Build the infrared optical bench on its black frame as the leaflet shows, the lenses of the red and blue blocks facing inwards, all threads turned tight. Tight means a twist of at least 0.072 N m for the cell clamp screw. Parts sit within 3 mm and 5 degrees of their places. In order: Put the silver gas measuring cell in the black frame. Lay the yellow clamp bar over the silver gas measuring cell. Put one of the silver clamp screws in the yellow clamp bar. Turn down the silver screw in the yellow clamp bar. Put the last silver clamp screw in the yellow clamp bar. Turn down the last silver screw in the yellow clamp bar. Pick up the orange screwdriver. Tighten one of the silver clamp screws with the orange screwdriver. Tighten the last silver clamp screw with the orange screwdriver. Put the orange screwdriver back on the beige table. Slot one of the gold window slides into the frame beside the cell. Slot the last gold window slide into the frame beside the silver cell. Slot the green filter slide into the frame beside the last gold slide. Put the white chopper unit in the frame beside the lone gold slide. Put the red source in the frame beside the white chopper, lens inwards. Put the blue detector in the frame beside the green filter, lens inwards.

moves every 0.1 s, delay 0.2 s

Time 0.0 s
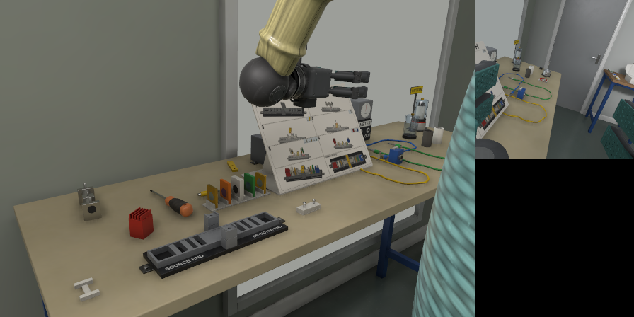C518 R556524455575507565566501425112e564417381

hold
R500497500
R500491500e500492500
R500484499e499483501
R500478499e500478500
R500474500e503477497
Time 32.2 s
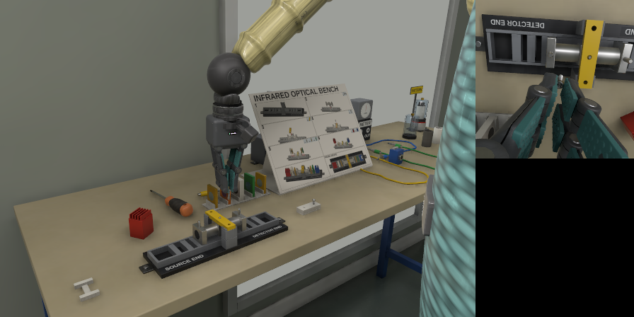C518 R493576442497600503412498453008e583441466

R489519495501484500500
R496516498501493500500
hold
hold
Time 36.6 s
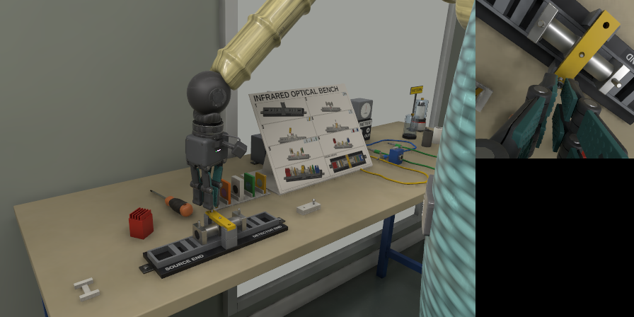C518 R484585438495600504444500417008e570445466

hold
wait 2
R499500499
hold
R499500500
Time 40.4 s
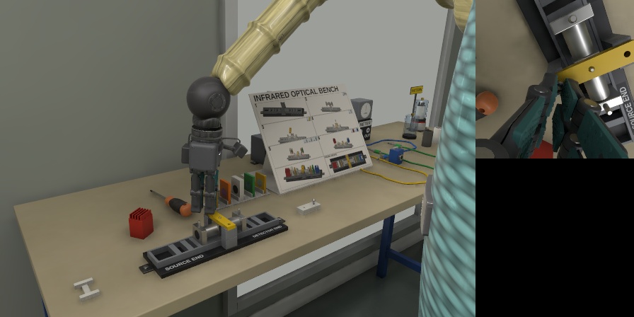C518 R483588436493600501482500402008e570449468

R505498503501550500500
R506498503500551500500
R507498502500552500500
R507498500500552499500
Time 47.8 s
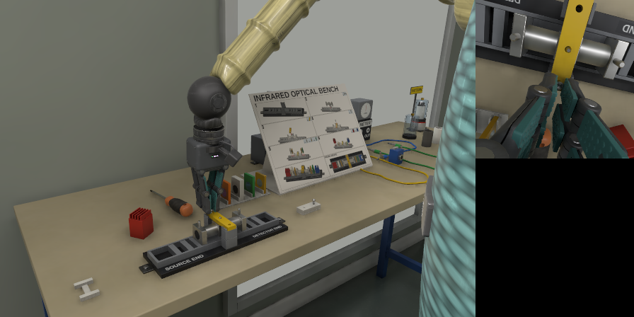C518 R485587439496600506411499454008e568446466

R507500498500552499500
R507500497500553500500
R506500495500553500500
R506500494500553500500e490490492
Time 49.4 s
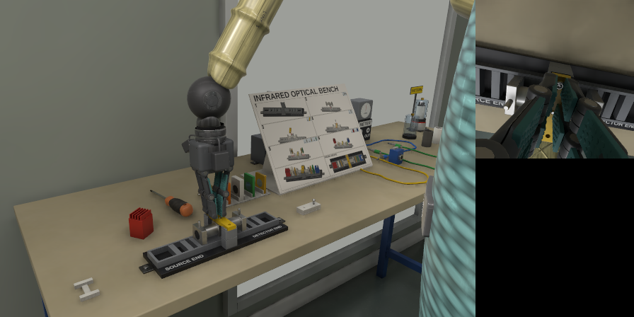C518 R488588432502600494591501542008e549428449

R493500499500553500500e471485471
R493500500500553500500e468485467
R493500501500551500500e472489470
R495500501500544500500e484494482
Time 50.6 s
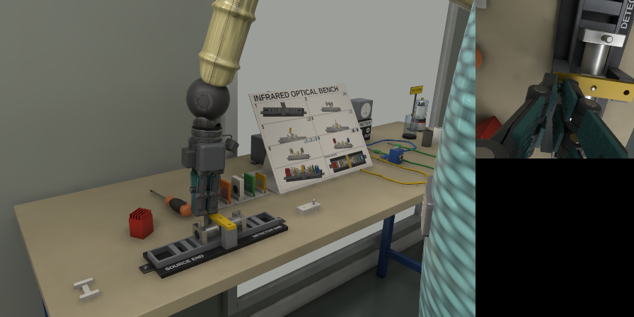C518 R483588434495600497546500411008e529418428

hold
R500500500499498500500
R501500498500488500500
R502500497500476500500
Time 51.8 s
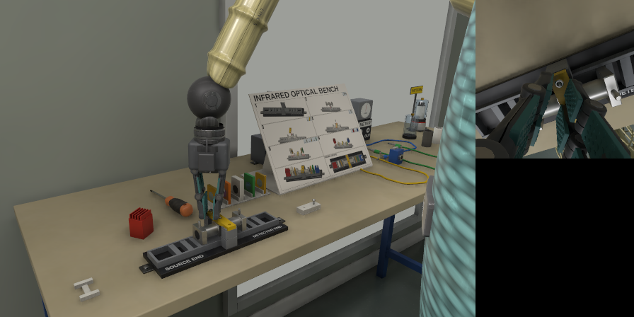C518 R487587432500600493600500505016e548427448

R506500504500447499500e518518517
R504501504500448500500e516516514
R503500505500447500500e514514512
R502499506500448500500e511512510
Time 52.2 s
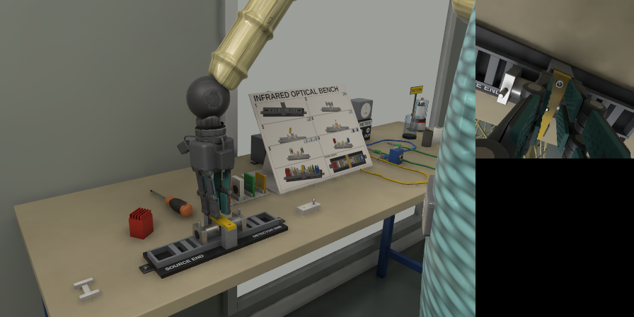C518 R490587433506600496566500575016e558435458

R500500506500448500500e509510509
R499500507500448500500e508510507
R498500506500447499500
R497500505500447499500
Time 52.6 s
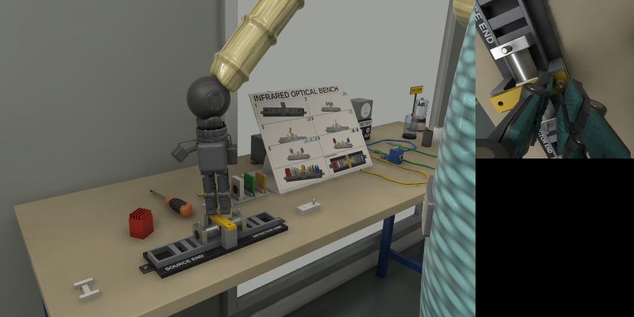C518 R491587436507600501492500600016e563441462

R496500505500447500500
R494500504500448500500
R494500503500448500500
R493500501500447500500
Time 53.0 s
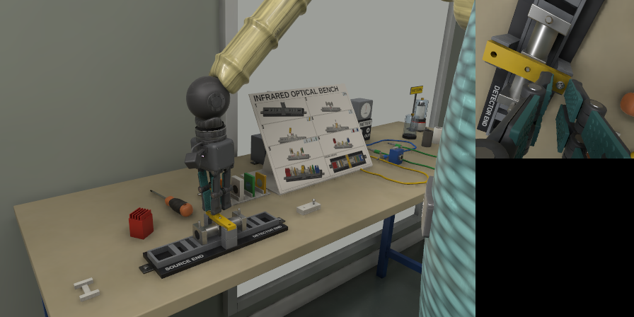C518 R489587439504600505423500563016e566445465

R493500499500448500500
R493500499500449500500
R494500498500450500500
R495500496500450500500
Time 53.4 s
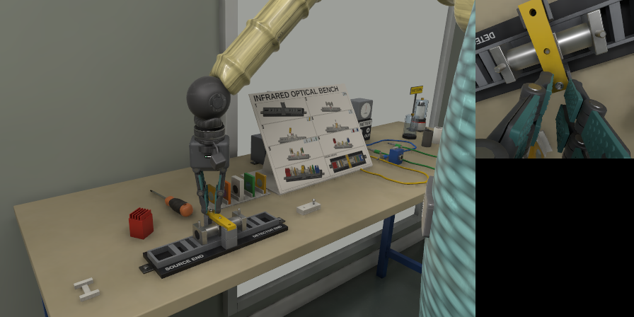C518 R486587439499600507401500489016e569447467

R496500496500456500500
R496500496500465500500
R498500497500478500500
hold
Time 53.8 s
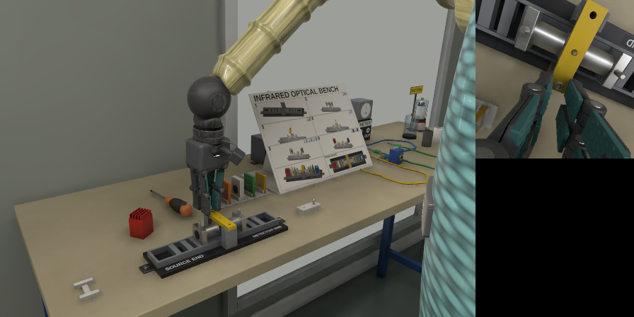C518 R484587438495600504433500426016e571450468

hold
R500500500500500500490
hold
hold
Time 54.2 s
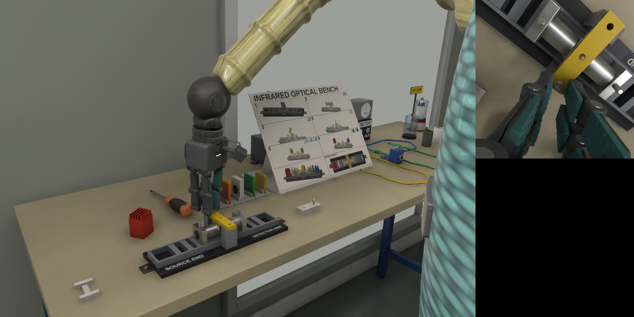C518 R484587437494600503448500414016e571451469

hold
hold
hold
hold
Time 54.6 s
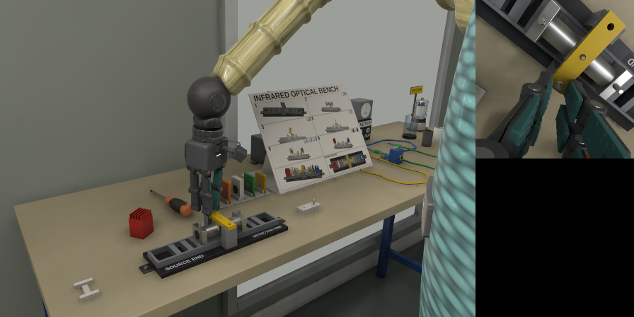C518 R483587438494600503448500414014e571451469

hold
hold
R501500500500509500500
R502500501500521500500
R503500502501534500500
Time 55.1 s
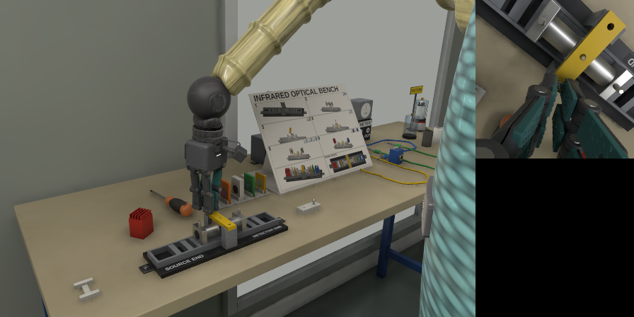C518 R484587438494600503447500415008e571451469

R505500503501544500500
R506500502500549500500
R507500501500551500500
R507500500500551500500
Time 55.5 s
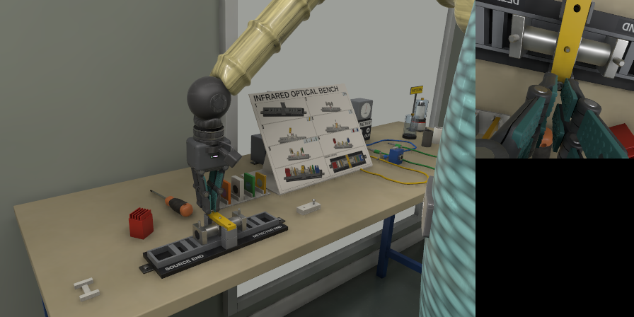C518 R485587439497600507410500456008e569449468

R507500499500552500500
R507500497500552500500
R507500496500553500500
R506500495500553500500
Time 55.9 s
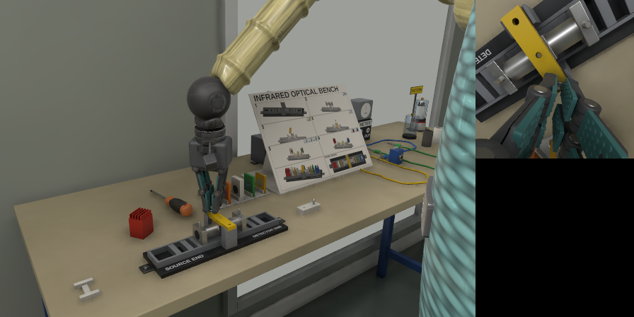C518 R488587439502600507405500533008e568446466

R505500494500553499500
R504500493500553499500
R503500492500553500500e492490493
R501500492500553500500e491490493
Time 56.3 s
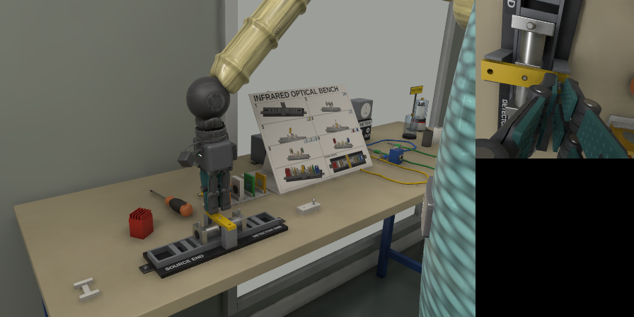C518 R490588437506600503458500591008e565444464

R500500492500553500500e490489492
R499500492500553500500e489488491
R497500492499553500500e488487489
R496499493499552500500
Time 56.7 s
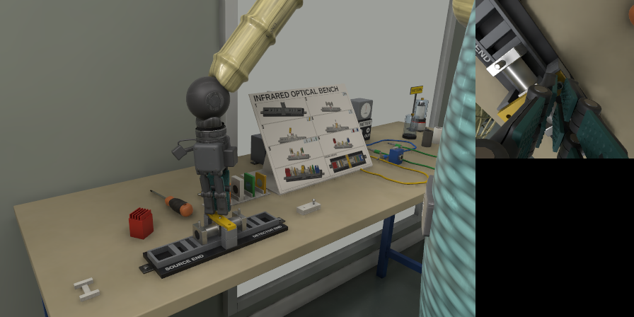C518 R490588434506600498537500593008e562440461

R495499494500553500500
R494499495500553500500
R493499496500553500500
R493499497500553500500e472479473
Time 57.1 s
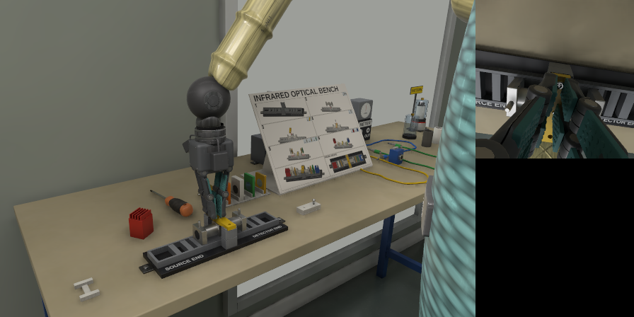C518 R488588432502600494592500538008e555433456

R493499499500553500500e469478469
R493499500500553500500e468480468
R494499501500554500500e468482467
R494499501500547500500e471486469
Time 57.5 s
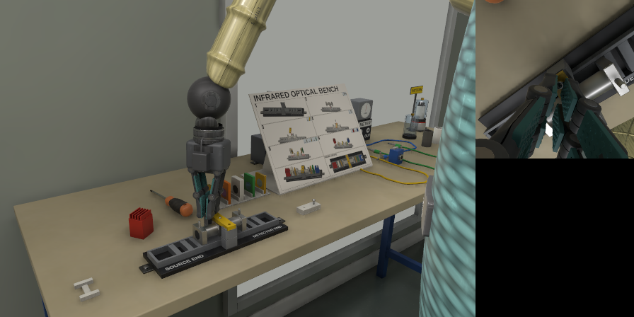C518 R485588432497600494592500460008e545425445

R496499501500537500500e477490474
R497499500500524500500
R498499499500511500500
R499499498
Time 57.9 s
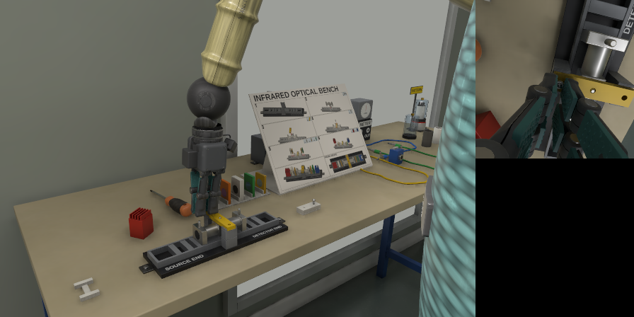C518 R483588434494600497549500413008e533419432

hold
hold
R499499497500500500508
R500499498
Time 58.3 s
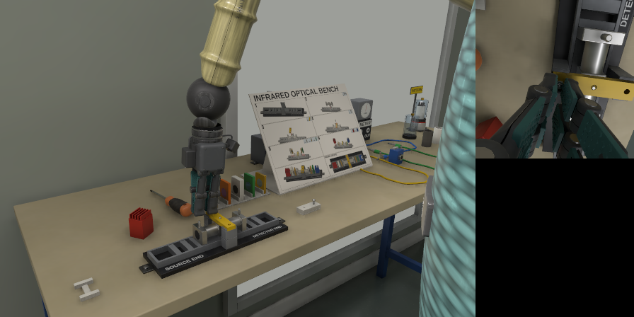C518 R483588434494600497544500410008e531418430

hold
hold
R500500499500493501500
R501500497500481500500
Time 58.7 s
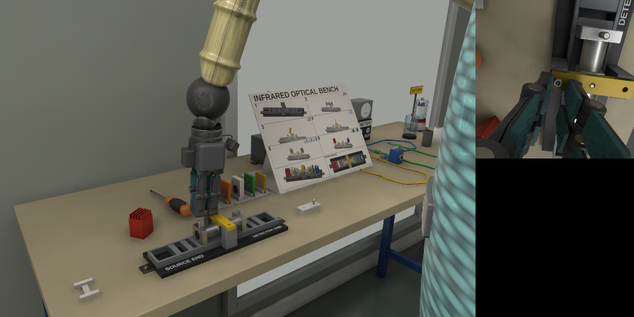C518 R483587434494600497544500410016e531418430

R503499496500467500500
R504500496500455500500
R506500497500448500500
R507500497500447500500
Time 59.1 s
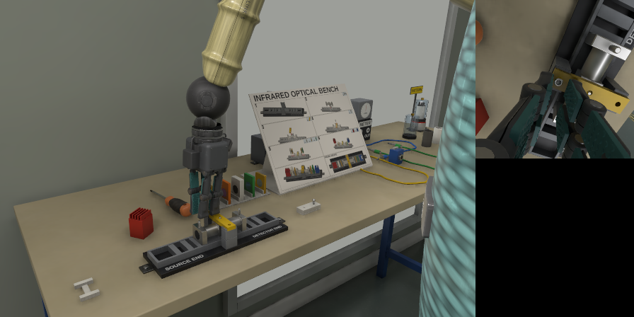C518 R484587432495600495573500432016e536420435

R507500498500447500500
R507500499500446500500e528522528
R507499501500446500500e525520524
R506499502500446500500e522519520
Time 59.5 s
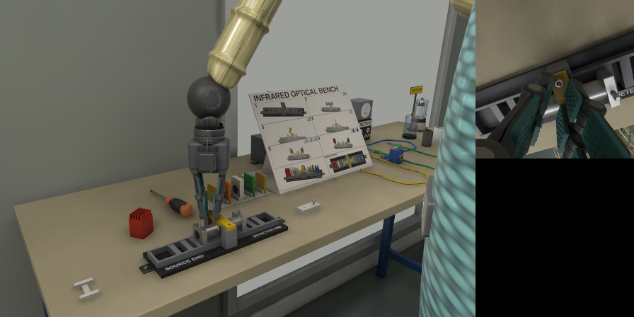C518 R487587432500600493600500507016e549428449

R506500504500446499500e518519517
R505501505500447499500e515517514
R503500505500447500500e513514512
R502499506500447500500e511512510
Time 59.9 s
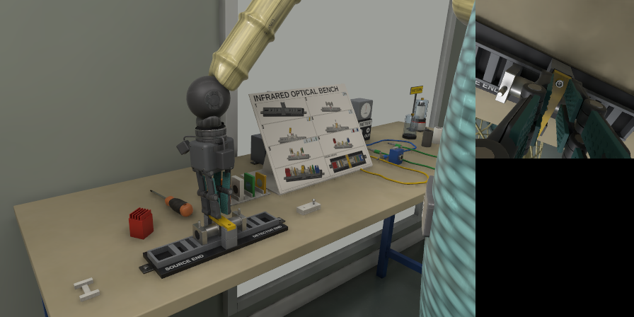C518 R490587433506600496563500578016e559436459

R501499506500446500500e509510508
R500500506500446500500
R498500506500446499500
R497500506500446499500
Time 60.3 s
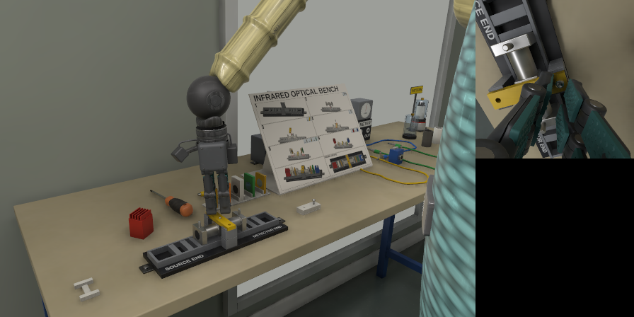C518 R491587436506600501486500599016e564442463

R495500505500446500500
R495500504500447500500
R494500503500447500500
R493500501500447500500
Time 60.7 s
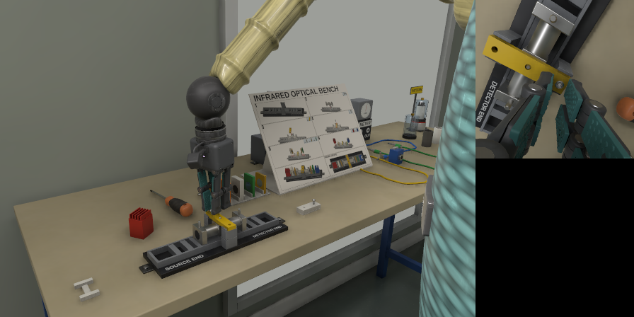C518 R489587439504600506418500558016e567446466

R493500500500448500500
R494500499500449500500
R494500497500449500500
R494500496500450500500
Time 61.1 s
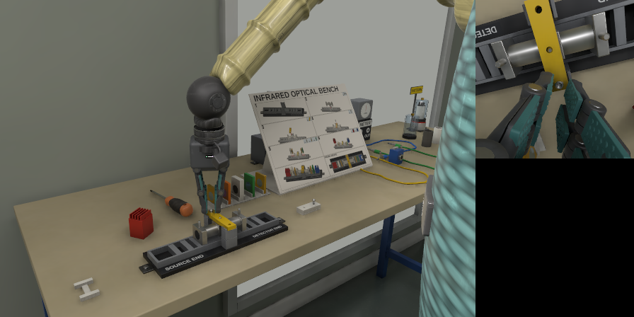C518 R486587439499600507402500482016e569448467

R494499496500453500500
R496500496500460500500
R498500496500470500500
R499500497500483500500
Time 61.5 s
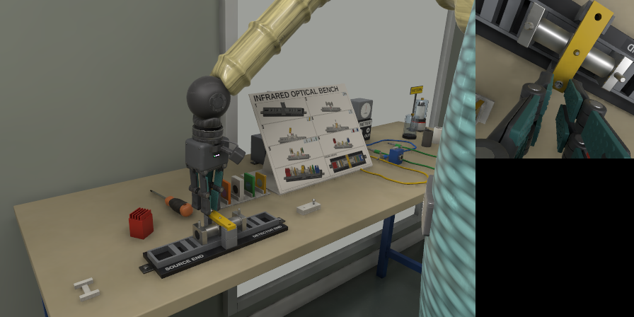C518 R484587438495600504439500421016e571450469

hold
hold
R500500500500501500491
hold
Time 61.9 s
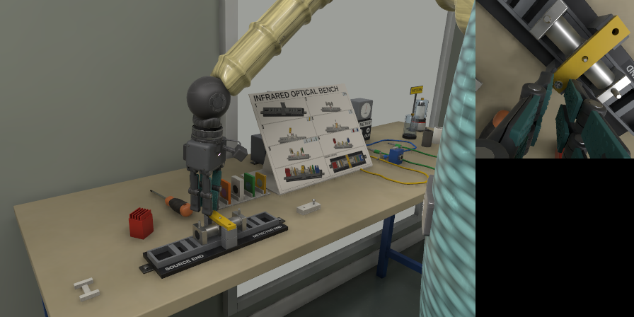C518 R483587437494600503457500410016e571451469

hold
hold
hold
R500500500501508500497
R501500501501520500500
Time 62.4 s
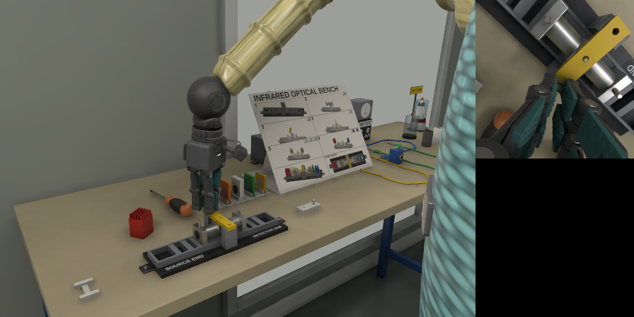C518 R483587437494600503457500410008e572451469

R503500502500532500500
R504500503500543500500
R506500503500549500500
R506500502500550500500
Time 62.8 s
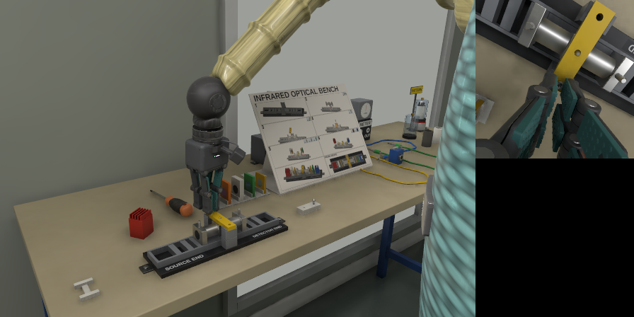C518 R484587438495600505427500431008e571450469

R507500501500550500500
R507500499500550500500
R507500498500552500500
R507500496500553500500
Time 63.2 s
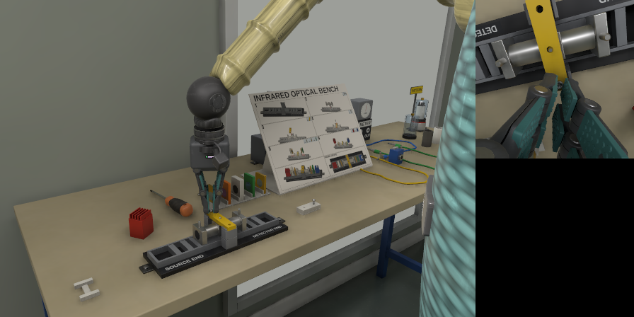C518 R487587439500600507400500500008e569448467

R507500495500554500500
R506500494500555500500
R505499493500554499500
R503499492500554499500
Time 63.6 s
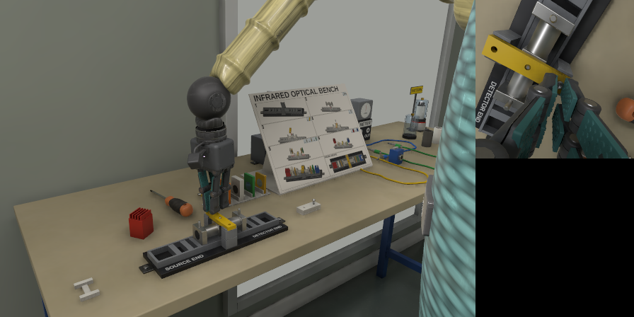C518 R489588438504600505431500573008e567446466

R502499491500555500500
R500499491500555500500
R499499491500554500500
R498499492500554500500
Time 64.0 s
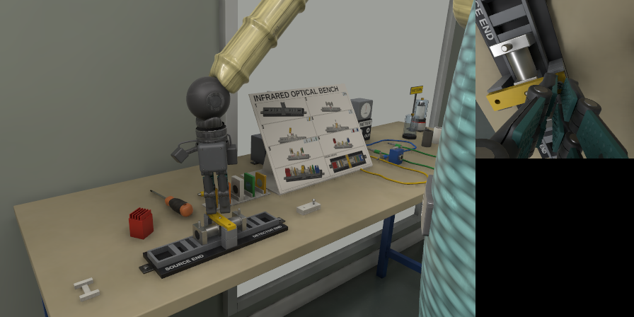C518 R490588435507600500507500600008e564442464

R496499492500554500500
R495499493500554500500e485484486
R494499494499554500500e482482483
R493499496500554500500
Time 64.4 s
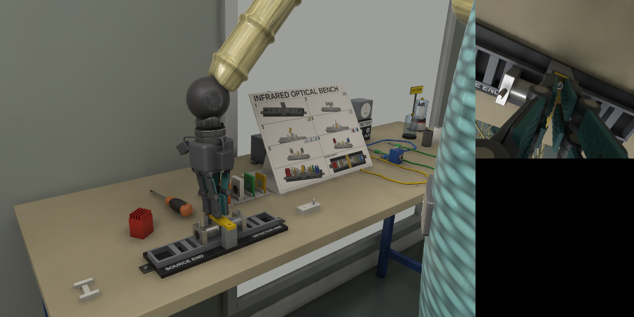C518 R489588433504600495578500562008e560438460

R493499497500554500500
R493499498500555500500
R493499500500555500500
R493499501500554500500
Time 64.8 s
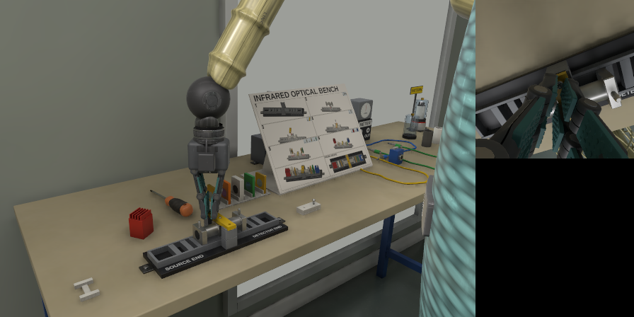C518 R486588432499600493599500485008e551430451

R494499502500552500500
R496499502500543500500
R496499501501532500500
R498499499501517500500
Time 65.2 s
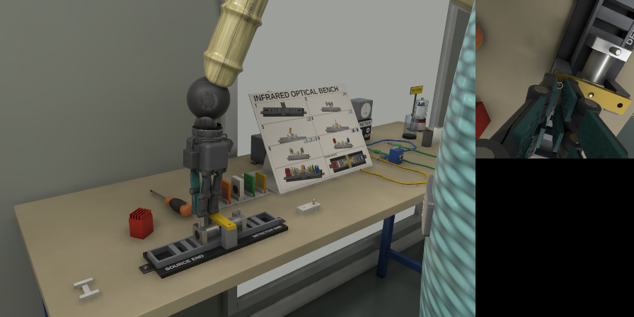C518 R484588434495600495559499419008e538422438

hold
R499499497500500501500
hold
hold
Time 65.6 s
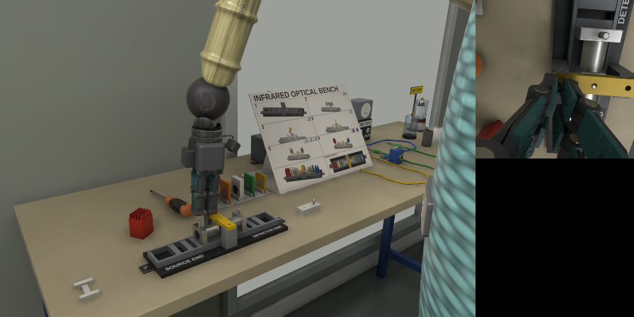C518 R483588434494600498539500408008e532419432

R498499497500500500512
R499499498
hold
R500500499
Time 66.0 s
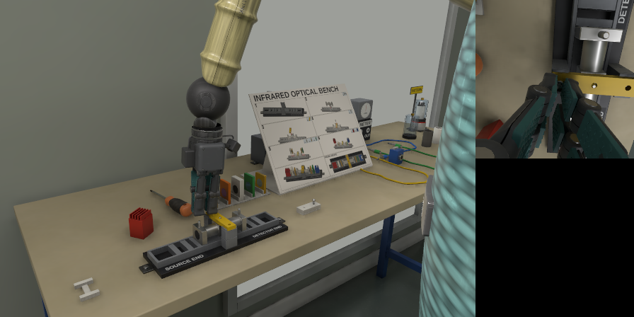C518 R483587434494600498539500408014e532419431

R501497500499499500500
R503484501500496500500
R509474504501490500500
R522480510502477500503
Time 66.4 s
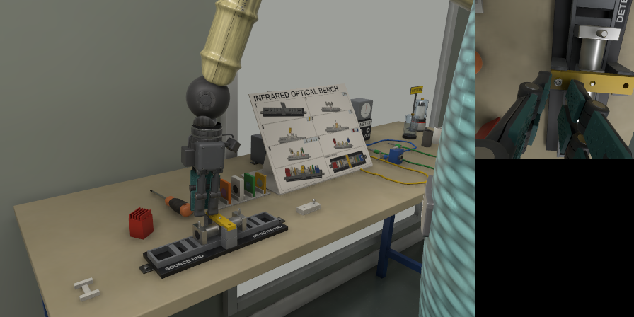C518 R483586434494600497540500408020e533419432

R534493516502465499500e545501525
R538501520502460498500e548507530
R538504521501459498500e550511530
R539503519501459499500e551513528
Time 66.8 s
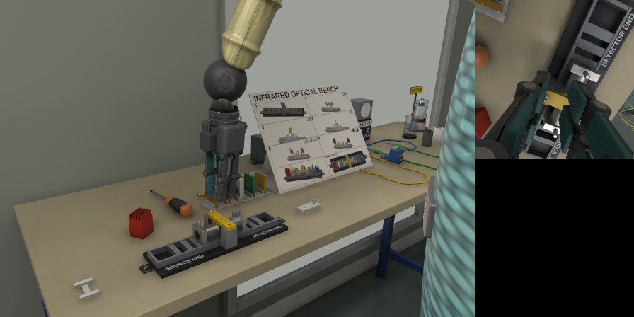C518 R494579439496600498573502432023e549415438

R540502518502459499500e554515526
R538502518502459498500e554516523
R539504519501459498500e554518520
R539504520500459498500e554517515
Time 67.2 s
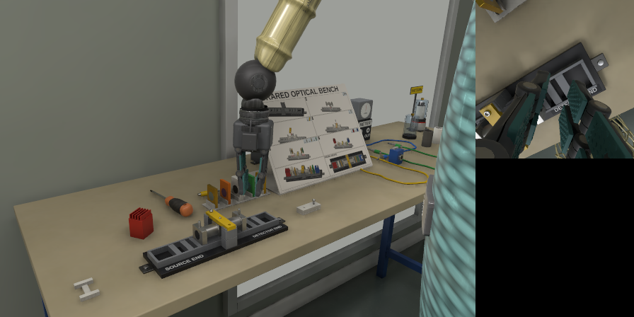C518 R511581448498600498599502487023e572420451

R538503519500459498500
R539502518500459498500
R539502518500459498500
R539502519500459497500
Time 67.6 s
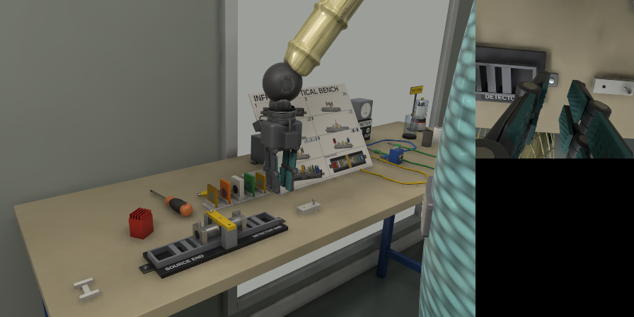C518 R528583457501600498588500548023e597428458

R538503520499460497500
R537505519498461498500
R534508517499463498500e507493494
R523515511500475498500e478488498
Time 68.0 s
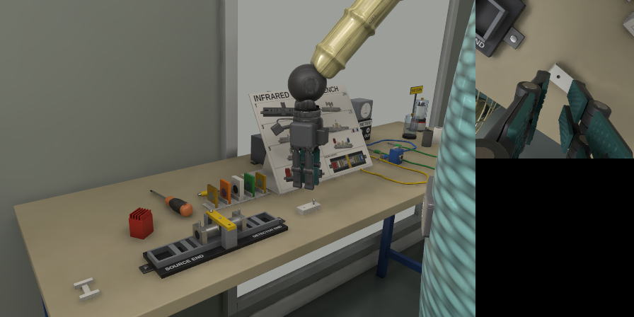C518 R545584466505600498544499590023e617434459

R510519505500489498500e469493503
R502513501500496499500e479497503
R500504499
hold
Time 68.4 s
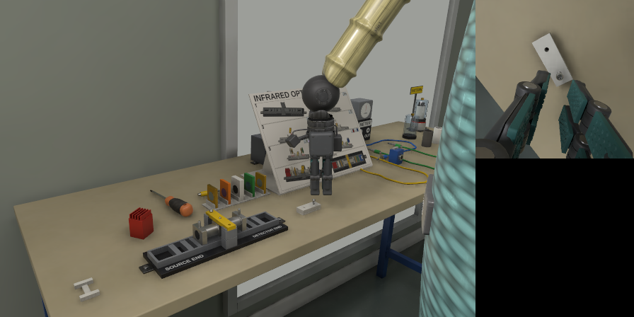C518 R553591470507600499513500599023e613432459

hold
hold
R498499500
R498498499
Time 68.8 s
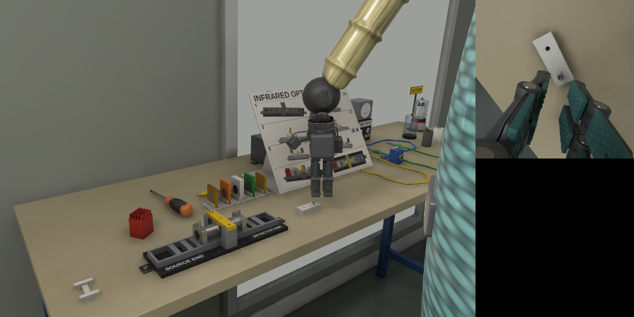C518 R554592470507600499513500599023e611432459

R498498500
R499499500
R500500500
hold
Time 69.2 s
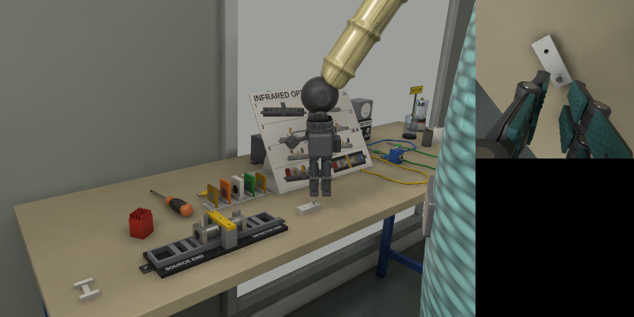C518 R553591470507600499513500599023e611432459

hold
R501507499e486499502
R502515499e473499503
R501514499e478501503
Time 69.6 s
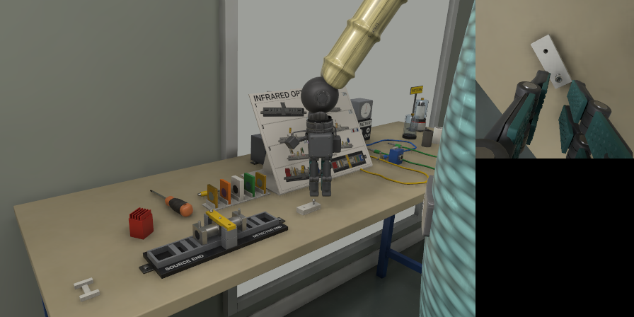C518 R553592470507600499513500599023e611432459

R500507499e491502502
R501502500
hold
hold
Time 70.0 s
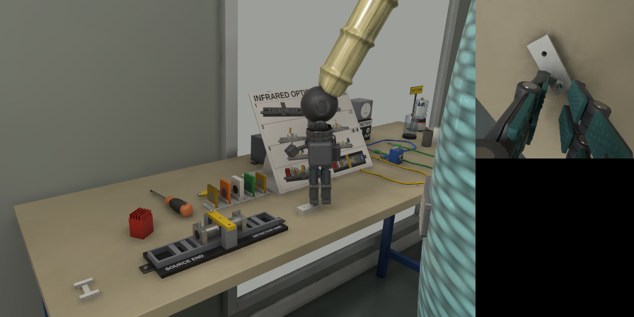C518 R553597470507600499513500599023e603432460

R499499499500500500484
R499499499
R500499499
hold
